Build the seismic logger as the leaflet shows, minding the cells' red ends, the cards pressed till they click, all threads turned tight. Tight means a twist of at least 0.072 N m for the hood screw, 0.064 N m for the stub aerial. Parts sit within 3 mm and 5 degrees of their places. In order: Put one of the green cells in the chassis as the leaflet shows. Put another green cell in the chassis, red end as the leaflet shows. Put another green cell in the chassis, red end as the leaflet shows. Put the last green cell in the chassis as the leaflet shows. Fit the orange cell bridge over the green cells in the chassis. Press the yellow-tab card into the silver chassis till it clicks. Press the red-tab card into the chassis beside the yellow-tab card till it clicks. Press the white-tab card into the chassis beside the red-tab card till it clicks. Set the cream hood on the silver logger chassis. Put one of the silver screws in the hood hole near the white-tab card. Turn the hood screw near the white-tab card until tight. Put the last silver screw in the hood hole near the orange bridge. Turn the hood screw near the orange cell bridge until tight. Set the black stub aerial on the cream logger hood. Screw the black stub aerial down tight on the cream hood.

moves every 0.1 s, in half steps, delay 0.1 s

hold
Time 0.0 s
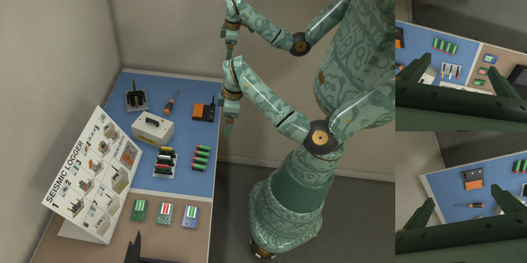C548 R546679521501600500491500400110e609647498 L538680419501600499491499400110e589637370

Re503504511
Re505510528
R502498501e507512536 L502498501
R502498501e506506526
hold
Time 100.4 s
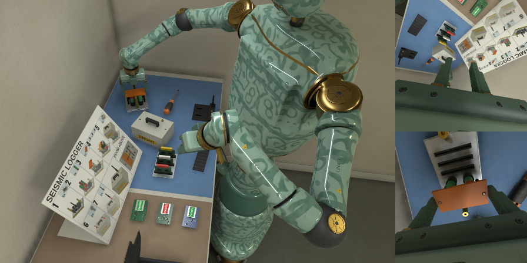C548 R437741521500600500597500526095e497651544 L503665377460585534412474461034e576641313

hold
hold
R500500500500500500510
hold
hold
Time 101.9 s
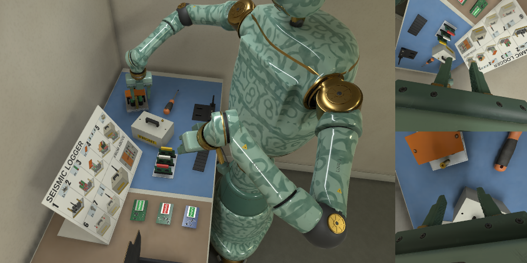C548 R450728496499600500598501520059e497647547 L503665377460585534412474461034e576641313

R555494393498528499500
R554496390500532500500
R553500392500530500500
R553500392498524499500
R555498393498516499500
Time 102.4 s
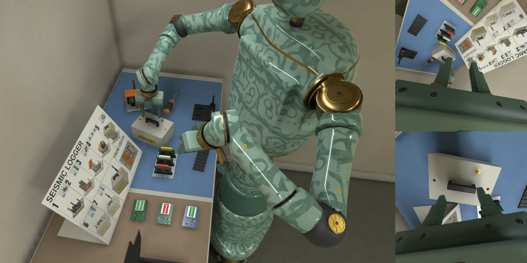C548 R465727467500600500600500495059e491654534 L503665377460585534412474461034e576641313

R558500392500508500500
R557502394
R553512404
R535536437
R516552472
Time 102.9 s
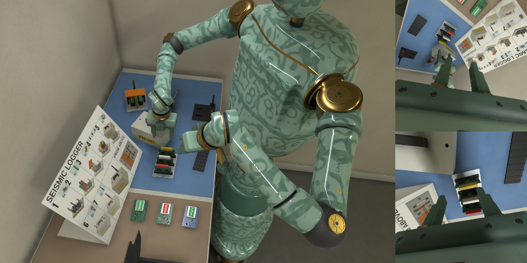C548 R480729439500600500599500490059e486662512 L503665377460585534412474461034e576641313

R507536492
hold
hold
hold
R505520503505500498500
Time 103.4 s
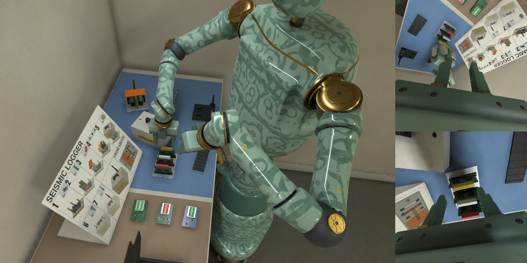C548 R481736437500600500599500490059e488666508 L503665377460585534412474461034e576641313

R510540506513498498500
R509542505510498499500
R503532504
R501516503
hold
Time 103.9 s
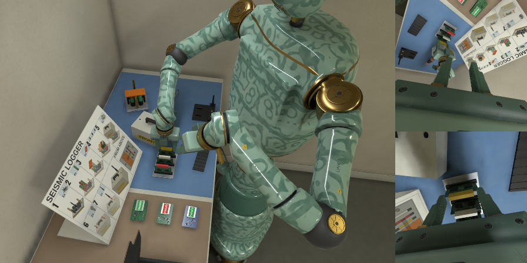C548 R483744438501600506600500491059e490670504 L503665377460585534412474461034e576641313

hold
R500500500500500500478
hold
hold
hold
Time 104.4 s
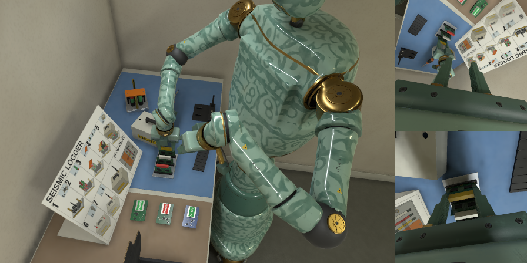C548 R483745438501600506600500491047e490670504 L503665377460585534412474461034e576641313

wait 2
R501478498
R501454498
R501428498
R499408502
R493400517500498500500
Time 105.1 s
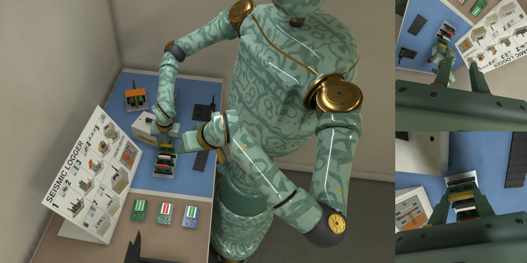C548 R483735438501600505600500491047e487666506 L503665377460585534412474461034e576641313

R485400535501496498500
R473408561501492498500
R464418581499490497500
R457442598498492499500
R453470609500494500500
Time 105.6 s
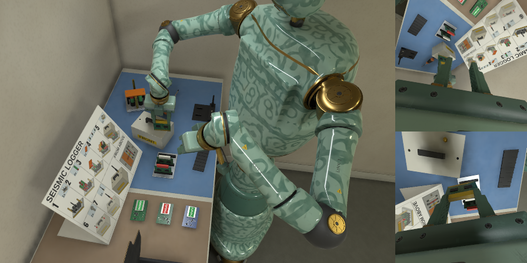C548 R477710450501600505600499496047e482650520 L503665377460585534412474461034e576641313

R454496616500496500500
R454512616
R452520615500498500500
R450524614498496499500
R449522612498494499500
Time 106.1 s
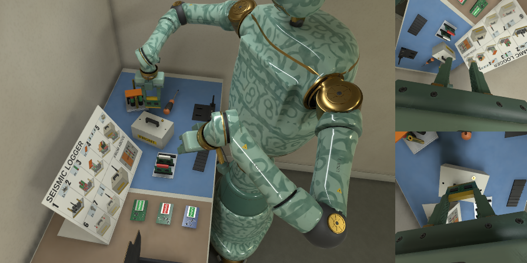C548 R464709481501600504600499500047e493643544 L503665377460585534412474461034e576641313

R448518611499492502500
R442514608499486502500
R439512606497482501500
R433506605497478501500
R433508600497476501500
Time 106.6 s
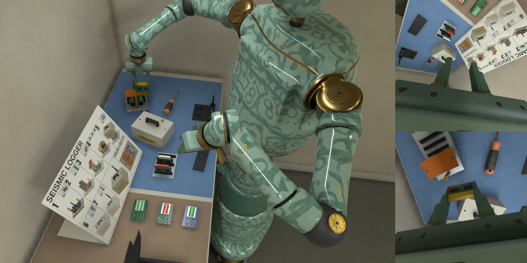C548 R448714511501600502599499510047e501638554 L503665377460585534412474461034e576641313

R444522581497480501500
R460534556499486502500
R480524528501492503500
R494510506
hold
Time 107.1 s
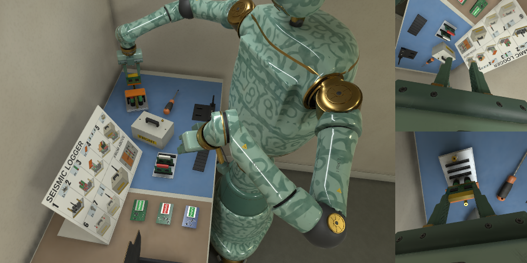C548 R435720530501600500597499525047e500641552 L502665377460585534412474461034e576641313

hold
hold
hold
hold
R501500498
hold
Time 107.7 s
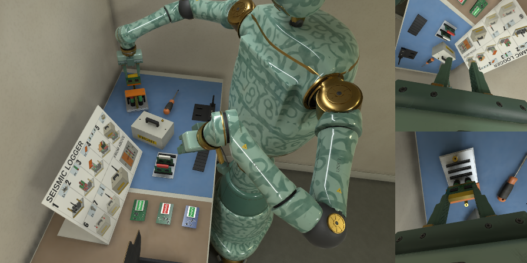C548 R435720530500600500597500525047e500641551 L503665377460585534412474461034e576641313

hold
R500498500
hold
R500510500
R500528500498500499500
R500542500
R500548500
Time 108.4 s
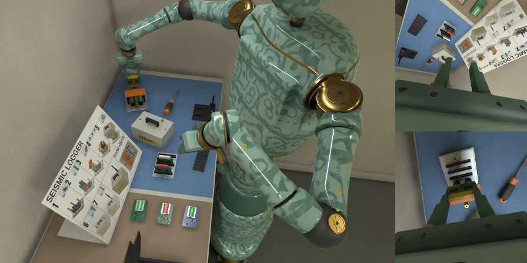C548 R435723530501600500597499526047e499643550 L503665377460585534412474461034e576641313

R500552500
R500552500
R501538498
R501516498
R502502501
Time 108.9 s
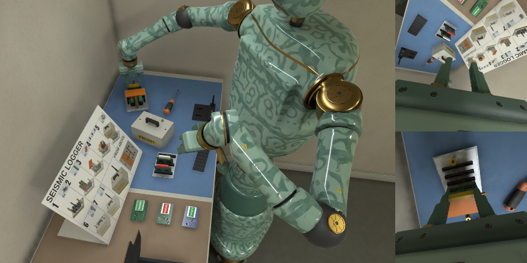C548 R435736529501600499597499526047e497650545 L503665377460585534412474461034e576641313

hold
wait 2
R500500500
R500502500
R500504500498500499500
R502504501
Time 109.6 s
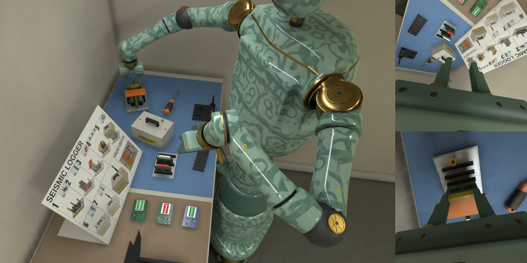C548 R435737530501600499597499526047e497650545 L503665377460585534412474461034e576641313

R502506501498500499500
R502506501
R500506500
R500508500
R500508500
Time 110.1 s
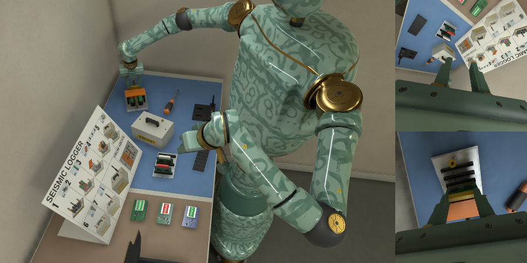C548 R435739530502600498597499526047e497651544 L503665377460585534412474461034e576641313

hold
hold
R502502501
R502506501
R502512501
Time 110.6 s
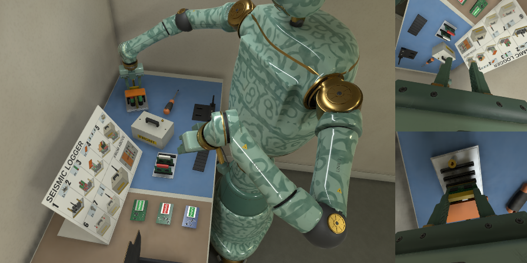C548 R435740530501600498597499526047e497652544 L503665377460585534412474461034e576641313

R500514500
R500516500
R500516500
R500514500
hold
